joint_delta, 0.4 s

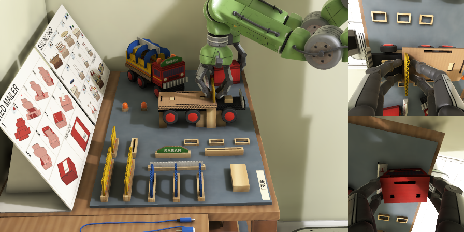R joints 17 -14 44 85 63 -151 -146, 432 -306 64, 0 0 -100, -98 -21 0, 85, tips 18 -52 147, 18 49 147, -18 49 147, -18 -52 147. L joints -27 -8 68 50 128 134 -23, 491 -2 113, 8 0 -100, 100 0 8, 16, tips 18 16 146, 18 -16 146, -18 -16 146, -18 15 146. Torso joints 748. Base. Camera 577 1554 833, 2 -89 -46, -100 -1 -3

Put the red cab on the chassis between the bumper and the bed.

R499481549483532463533485t500511500i500480499m500480499r500524499 L502498529490480528478501t500501501i500499500m500499500r500502501 B500500500
